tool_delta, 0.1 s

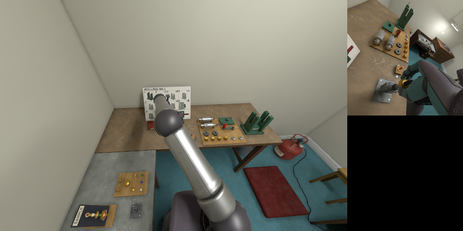R 27 654 566, 0 100 0, 98 0 -21, 21, tips 16 29 124, 23 63 125, 6 66 125, -10 40 60, -21 39 55. Base. Camera 1612, 0 71 70, 100 0 0

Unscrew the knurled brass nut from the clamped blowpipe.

R498499499500500433485t499514496i499494498m500494497r500501497l500501498 B500500500
